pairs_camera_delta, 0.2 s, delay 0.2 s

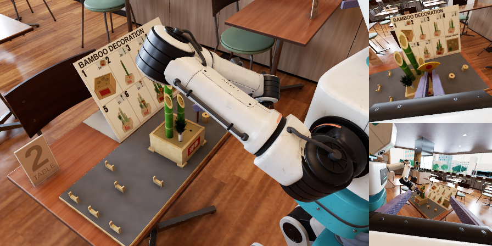R 531 -335 936, -98 18 -10, -19 -64 74, 128. L 45 -52 942, -58 10 81, 67 -50 55, 11. Base. Camera 1464, 0 -74 -67

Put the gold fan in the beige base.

R: position x=+0 y=+0 z=+0 | L: position x=-9 y=+5 z=-3 rotation rx=+0.0 ry=+0.0 rz=+0.0 grip=-11 | base forward=+0 left=+0 turn_left=+0.0
